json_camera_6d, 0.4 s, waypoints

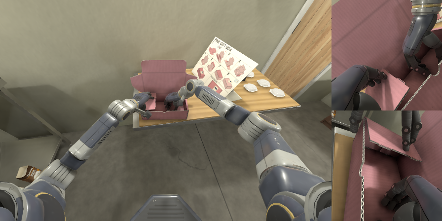R 35 -9 775, 1 66 75, -87 -36 33, 26, tips 15 25 125, 21 66 125, 4 67 125, -13 67 122, -27 69 109. L -102 -24 708, 13 35 93, -33 90 -29, 96, tips 15 12 123, 23 -105 125, 4 -107 125, -13 -107 121, -28 -104 102. Base. Head 0 49. Camera 1366, 0 -66 -75
{"right": {"position": [0.035, -0.009, 0.775], "rotation": [-0.486, 0.661, -0.572, -0.874, -0.360, 0.326], "gripper": 0.026, "thumb": [0.015, 0.025, 0.125], "index": [0.021, 0.066, 0.125], "middle": [0.004, 0.067, 0.125], "ring": [-0.013, 0.067, 0.122], "little": [-0.027, 0.069, 0.109]}, "left": {"position": [-0.102, -0.024, 0.708], "rotation": [0.934, 0.271, -0.234, -0.334, 0.896, -0.293], "gripper": 0.096, "thumb": [0.015, 0.012, 0.123], "index": [0.023, -0.105, 0.125], "middle": [0.004, -0.107, 0.125], "ring": [-0.013, -0.107, 0.121], "little": [-0.028, -0.104, 0.102]}, "base": [0.000, 0.000, 0.000], "head": [-0.001, 0.852]}

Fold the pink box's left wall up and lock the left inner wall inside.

{"right": {"position": [0.034, -0.003, 0.782], "rotation": [-0.484, 0.661, -0.573, -0.875, -0.365, 0.318], "gripper": 0.011, "thumb": [0.014, 0.036, 0.123], "index": [0.021, 0.066, 0.125], "middle": [0.003, 0.068, 0.125], "ring": [-0.013, 0.067, 0.122], "little": [-0.027, 0.069, 0.109]}, "left": {"position": [-0.100, -0.021, 0.721], "rotation": [0.934, 0.268, -0.235, -0.351, 0.806, -0.476], "gripper": 0.096, "thumb": [0.016, 0.012, 0.123], "index": [0.021, -0.105, 0.124], "middle": [0.004, -0.106, 0.125], "ring": [-0.013, -0.106, 0.122], "little": [-0.028, -0.104, 0.102]}, "base": [0.000, 0.000, 0.000], "head": [0.000, 0.852]}
